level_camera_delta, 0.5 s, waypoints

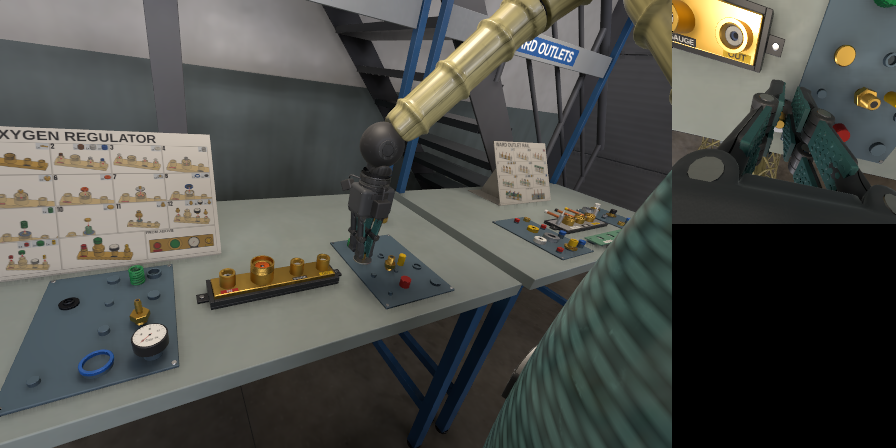R 107 348 598, 0 100 0, 89 0 45, 11. Camera 1334, 6 45 89, 99 -14 0

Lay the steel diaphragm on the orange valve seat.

R334490467500500501496
